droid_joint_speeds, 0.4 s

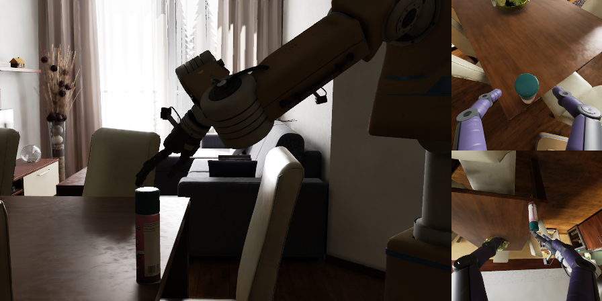R joints 112 -3 -110 102 -35 -17 54, 395 128 1149, 38 59 -72, -80 60 6, 87, tips 0 -52 146, 0 52 147. L joints 30 47 -24 108 -71 -59 -155, 489 388 1017, 64 14 -76, 21 -98 0, 88, tips 0 53 146, 0 -52 146. Torso joints 638. Camera -361 1024 1224, 70 -70 -14, -71 -71 1

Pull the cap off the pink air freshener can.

[0.00, 0.00, 0.00, 0.00, 0.00, 0.00, 0.00, 0.31, 0.000, 0.000, 0.000, 0.000, 0.000, 0.000, -0.01, 0.08, -0.31, -0.19, 0.67, 0.09, -0.41, 0.50, 0.000, -0.035, -0.001, 0.000, 0.045, -0.002, 0.000]
